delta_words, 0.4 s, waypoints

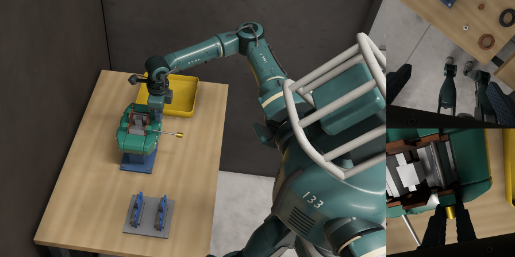R -75 1088 1000, 0 100 1, 13 -1 99, 14. L 52 917 291, 0 100 0, -28 0 96, 110. Base. Camera 1243, 3 75 66, 100 -4 0

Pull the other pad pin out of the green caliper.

R right 50 up 1 near 7 tipaway 0 close 14 L right 1 tipaway 0 B500500500
